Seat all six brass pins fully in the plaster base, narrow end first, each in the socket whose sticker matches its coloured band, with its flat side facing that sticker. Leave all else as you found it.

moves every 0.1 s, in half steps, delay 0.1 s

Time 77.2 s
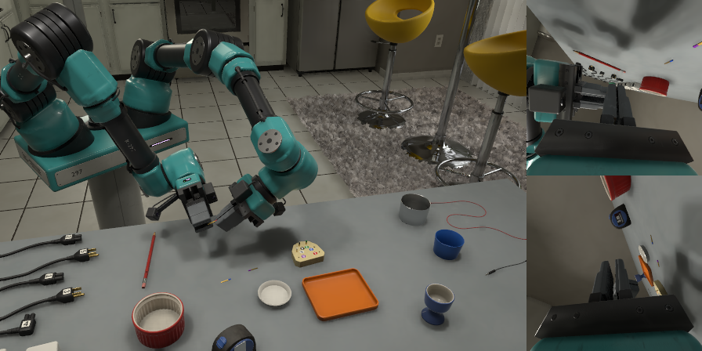C533 R471645425532514406517597520008 L481645428424561478537513408001

L511496504
L520498504497500498500
L532498504494502494500
L545498502489508483500
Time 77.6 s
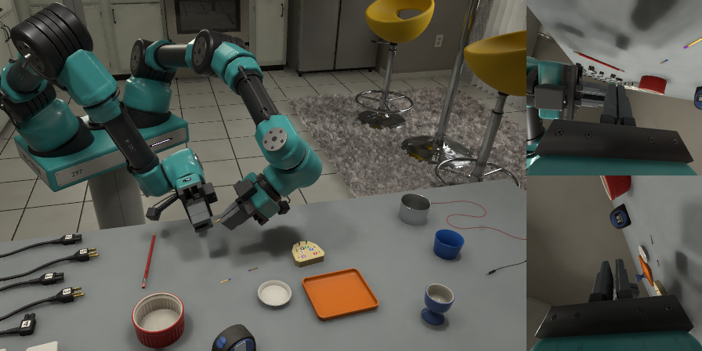C533 R471645425532514406517597520008 L484645428424562477537511408001

L559500496481516464500
L567502494475524454500
L568502492473530450500
L567502491475532450500
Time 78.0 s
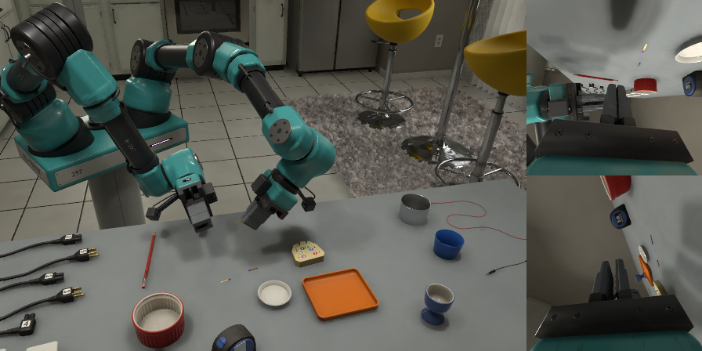C533 R471645425532514406517597520008 L497645428440576476524489403001

L565500490475534450500
L563500489478536449500
L559502489480538450500
L554504489482542451500
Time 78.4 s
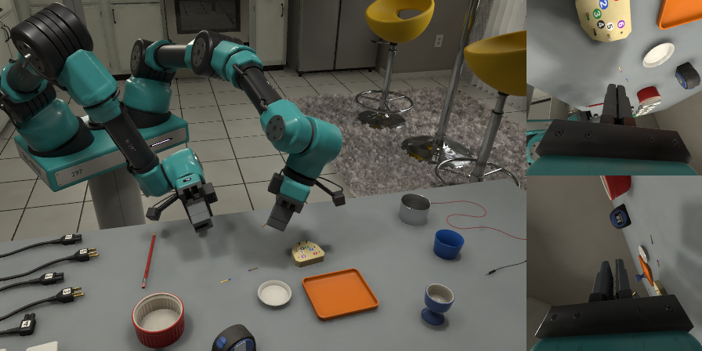C533 R471645425532514406517597520008 L511645426465590474490469405001

L554504489483544452500
L551504490487542454500
L550506491488544452500
L546508491489546453500
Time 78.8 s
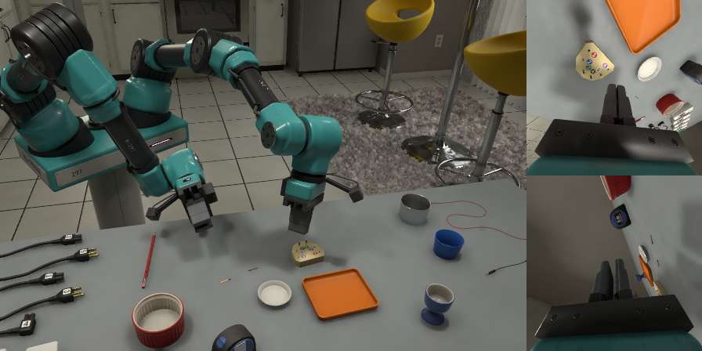C533 R471645425532514406517597520008 L522646424486595472454468417001

L543510492492548452500
L541514493493546455500
L536518493494544458500
L528524495496534466500
